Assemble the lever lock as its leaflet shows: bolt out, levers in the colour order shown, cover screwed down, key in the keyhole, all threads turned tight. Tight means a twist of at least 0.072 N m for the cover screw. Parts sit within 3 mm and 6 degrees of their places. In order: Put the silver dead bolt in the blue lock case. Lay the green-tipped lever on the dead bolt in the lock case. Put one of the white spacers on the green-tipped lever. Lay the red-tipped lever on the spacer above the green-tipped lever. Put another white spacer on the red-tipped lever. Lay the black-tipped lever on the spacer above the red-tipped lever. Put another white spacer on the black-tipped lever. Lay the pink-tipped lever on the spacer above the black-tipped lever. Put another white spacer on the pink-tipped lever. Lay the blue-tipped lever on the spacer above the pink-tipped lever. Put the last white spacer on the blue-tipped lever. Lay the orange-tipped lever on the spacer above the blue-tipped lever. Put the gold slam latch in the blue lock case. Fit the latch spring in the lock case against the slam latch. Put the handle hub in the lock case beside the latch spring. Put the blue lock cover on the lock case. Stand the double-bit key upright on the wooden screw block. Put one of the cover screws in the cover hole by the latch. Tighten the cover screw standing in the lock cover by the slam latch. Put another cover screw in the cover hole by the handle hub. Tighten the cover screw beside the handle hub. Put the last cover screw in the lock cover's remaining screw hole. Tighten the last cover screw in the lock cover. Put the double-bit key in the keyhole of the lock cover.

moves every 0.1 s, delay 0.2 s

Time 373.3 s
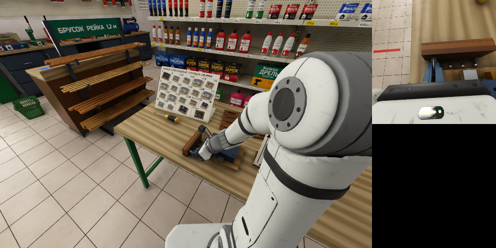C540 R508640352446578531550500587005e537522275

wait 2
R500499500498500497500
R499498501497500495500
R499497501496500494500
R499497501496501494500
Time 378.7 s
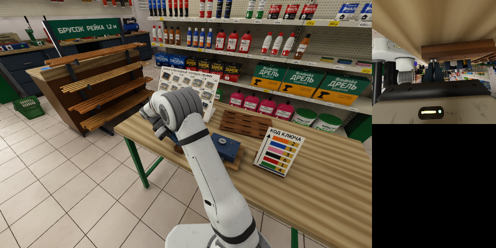C540 R494632361571554456552500585005e495552320

hold
hold
hold
hold
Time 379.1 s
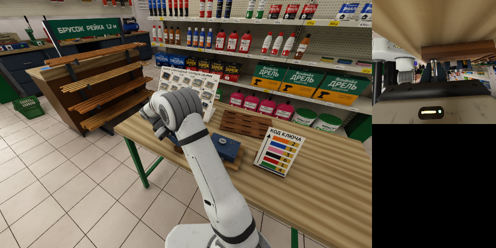C540 R494633361572554456552500585018e495552320

R500500500
hold
hold
R492494504
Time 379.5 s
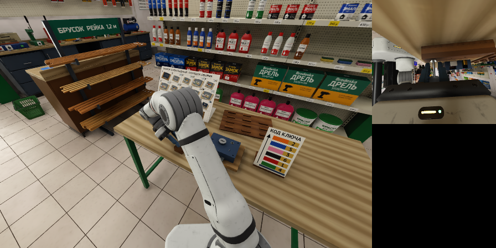C540 R494633361572554456552500585020e495552320

R484488509
R480485512
R482485513501500501500
R492485514502500504500
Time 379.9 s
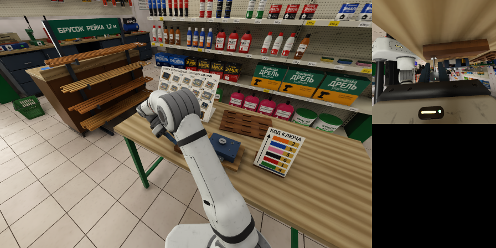C540 R490629364571554456552500585020e494554321

R504487516504500508500
R519495521508499514500
R528503526512499520500
R532505526513499522500
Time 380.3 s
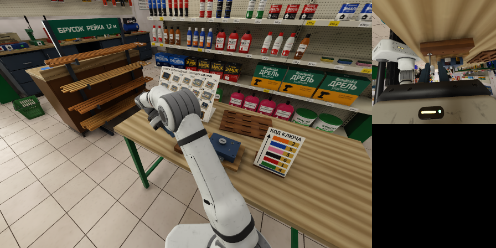C540 R488624370566563459552501585020e494554321

R531505522513499522500
R529505514513499522500
R528504507514499522500
R526503499514498522500
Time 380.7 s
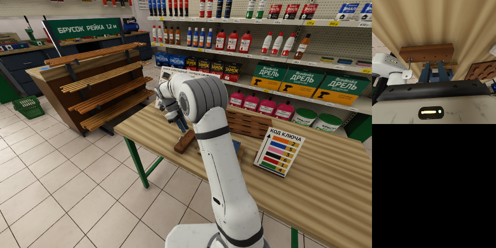C540 R501627380542587473551502586020e509544317

R525502494513498522500
R528502490512499520500
R530502489511499516500
R525506490506500509500
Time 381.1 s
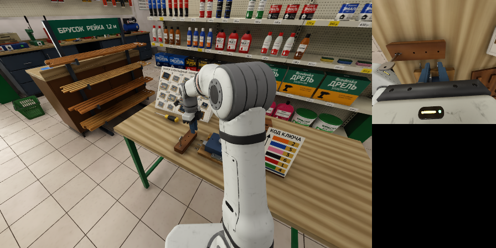C540 R513628380512599492549501587020e524532304

R518510492502500503500
R509511497
R504509498
R500506500
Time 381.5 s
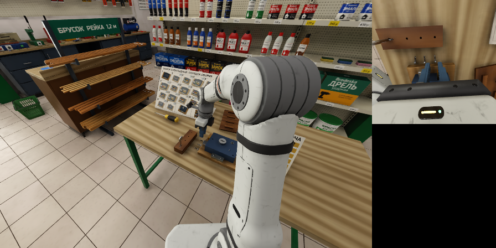C540 R522632376500600500548500588020e532527295

R500504500
R500502500
hold
hold
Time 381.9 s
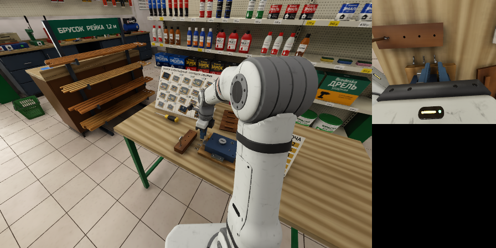C540 R523634376500600500548500588020e532528296

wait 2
R500507501
R501514503
R501518503
R501516501
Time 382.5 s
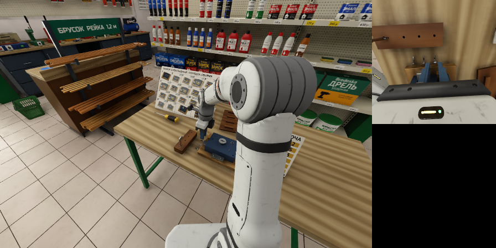C540 R523635376500600500548500588020e532528297

R500513500
R500510500
R500506500
hold
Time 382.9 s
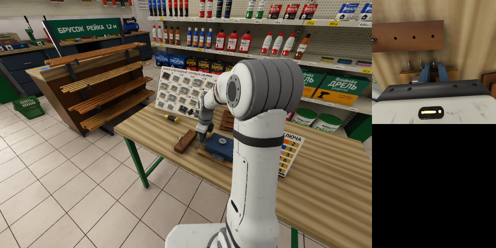C540 R523642377500600500548500588020e531530301

hold
R500500500500500500480
hold
hold
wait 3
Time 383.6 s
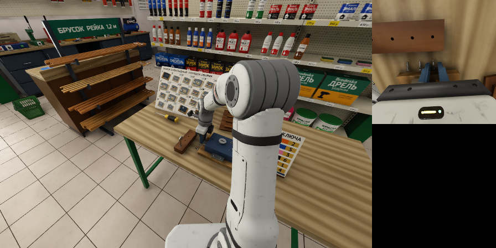C540 R523644377500600500548500588020e531530302

hold
hold
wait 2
R500489499
R500477501
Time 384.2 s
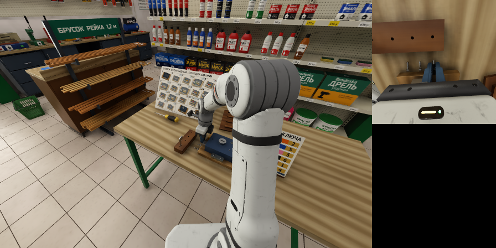C540 R523644377500600500548500588008e531530302

R500469507500498500500
R499470517500495500500
R499481538500489500500
R499494555500484500500
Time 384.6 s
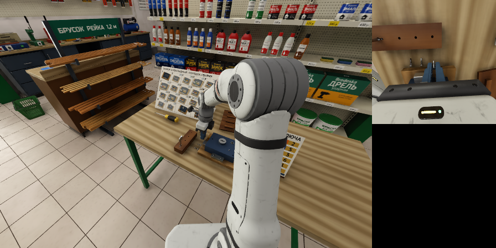C540 R523636378500600500547500588008e532529299

R499506557499486500500
R499511545500491500500
R499520526
R500527512
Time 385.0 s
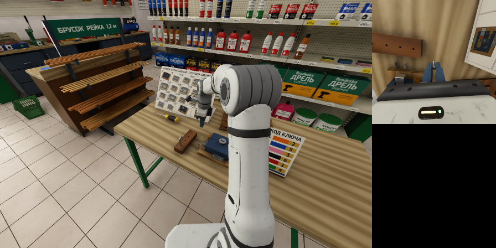C540 R522631397500600499530501595008e531536312

R500524503
R500516500
R500509500
R500506500
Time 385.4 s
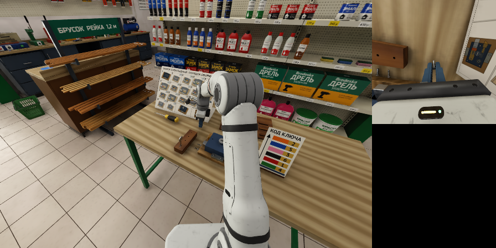C540 R522641405500600500527500596008e530542321

hold
hold
hold
R500500500500500500513
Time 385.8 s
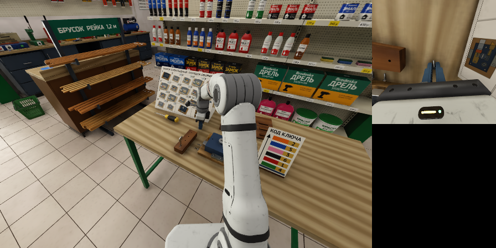C540 R522644405500600500527500596008e530543322

hold
hold
hold
hold
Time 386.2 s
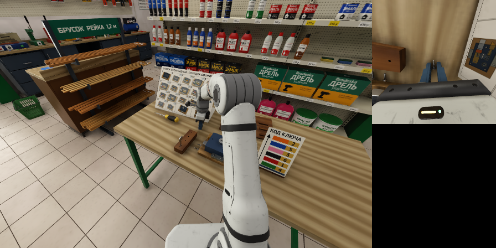C540 R522644405500600500527500596018e530543322

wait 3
R500489499
R501478499
R503475499
R505480499
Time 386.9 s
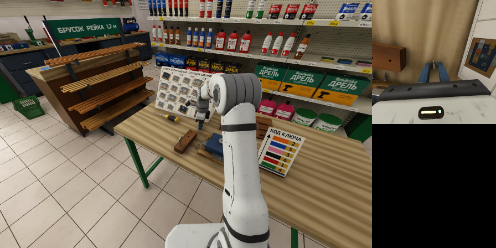C540 R522642404500600500527500596021e530542321

R503491500
R501502499
R500507500
R500505500
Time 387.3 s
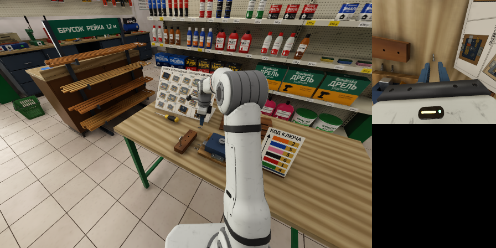C540 R524634404500600500527500596021e531540319

hold
hold
hold
hold
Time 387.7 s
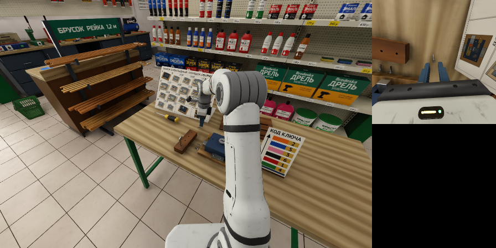C540 R524636404500600500527500596021e531541319

hold
R499501500502500507500
R498502500504500514500
R499501500505500517500
R498500500505500518500
R499500500505500518500
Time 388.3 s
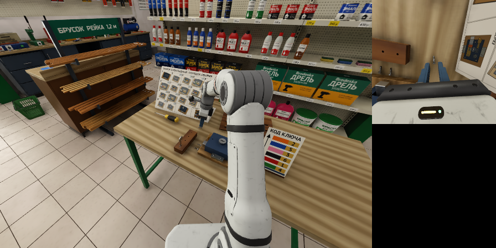C540 R523637404487599503527500596021e533540318

R499500500505500517500
R499500501505500517500
R499501500505500517500
R499504500505500516500
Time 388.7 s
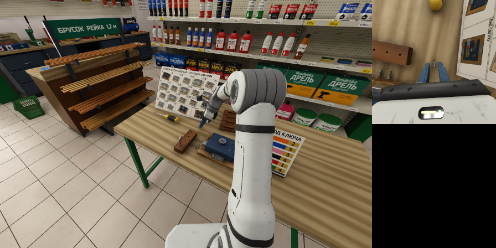C540 R522637405462592511527500596021e539539317

R499507500504500514500
R499511501502501508500
R500513500
R500508499500500501500
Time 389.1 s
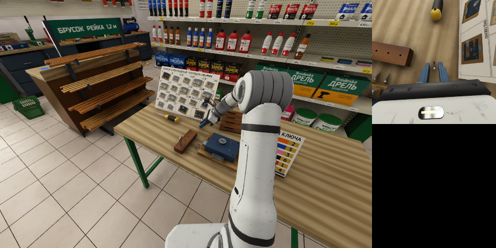C540 R522639405443580516527500596021e544540318

R500503500
hold
hold
R500500499500500500479
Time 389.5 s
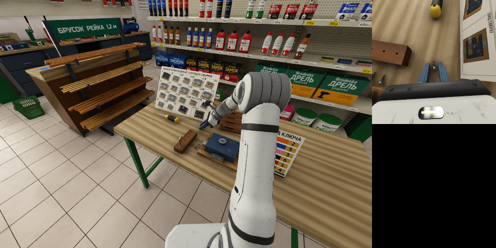C540 R522642405441579517528500596021e545541320

hold
hold
hold
hold
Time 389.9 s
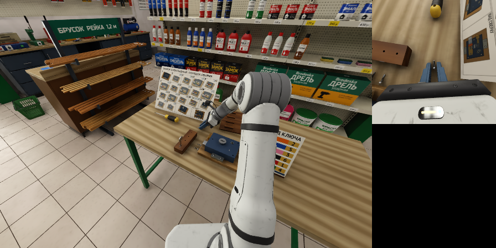C540 R522642405441579517528500596010e545541320

hold
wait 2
R500489500
R500477500
R500469500
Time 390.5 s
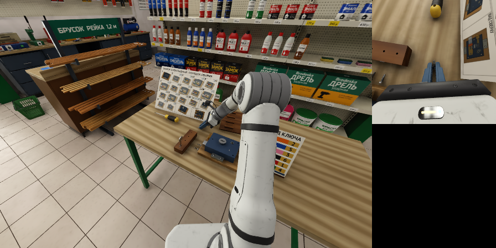C540 R522642405441579516528500596008e545541320

R500469499500500498500
R502478491498499490500
R504487482497498481500
R506492478496498477500
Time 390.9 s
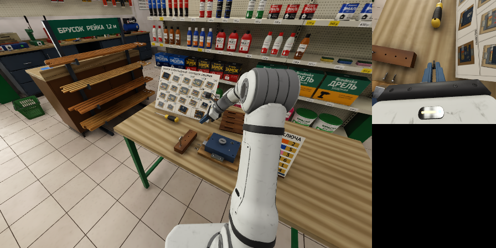C540 R522630404444581516528500596008e544538315

R507494478496499475500
R507495478495499475500
R507494479495498475500
R507494479495498475500
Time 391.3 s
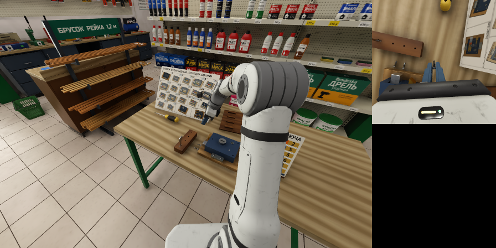C540 R524627395474596510525496597008e538532305

R507494480495498475500
R507493481494498476500
R507493482494498476500
R506493483494498475500
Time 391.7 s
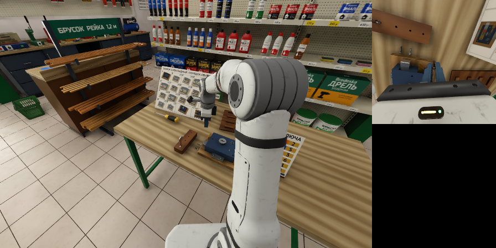C540 R528624386510599503520495598008e532529300

R506493484494499475500
R506493485493499476500
R506493484493499476500
R506491481494499477500
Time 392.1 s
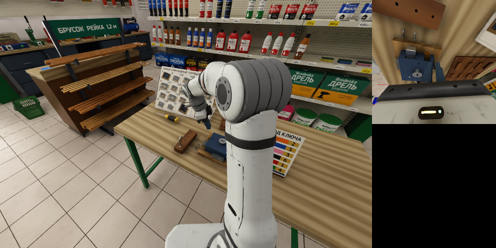C540 R531621379545589495516497599008e526529299

R505490478495499480500
R504495479497499488500
R502503482
R501510489
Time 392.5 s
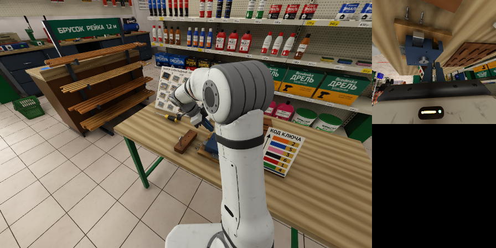C540 R533617371570570490514500599008e521531300

R500514496499501500500
R499514500
R500510501
R500506500
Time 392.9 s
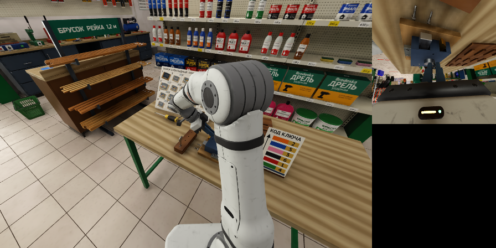C540 R533621367572569489514501599008e520530299

R500504500
hold
R500501499
hold
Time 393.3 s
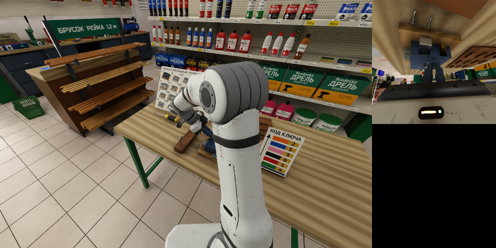C540 R533624367572569489514501599008e519531301

R500500500
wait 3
R500501500498500499500
R501502500495500498500
R500503500
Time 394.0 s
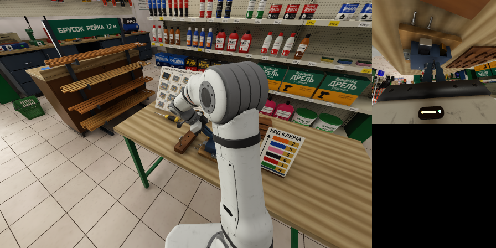C540 R533624367572569489514501599008e519531301

R500504500
R500504499
R500504500
hold
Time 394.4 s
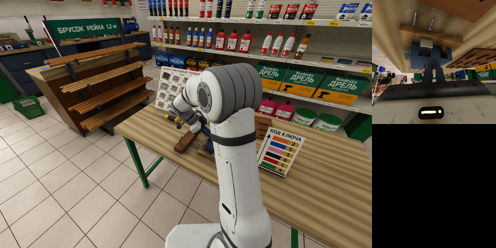C540 R533625367573567486514505599008e518533304

R500501500
hold
hold
hold
R500500500500500500510
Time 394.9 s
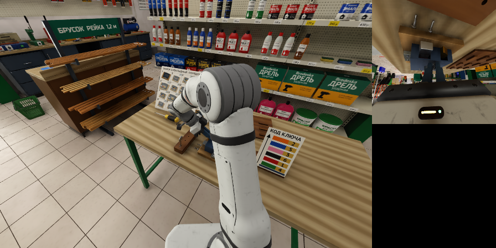C540 R533627367573567486514505599008e518533304

R500500500500500500507
hold
hold
hold
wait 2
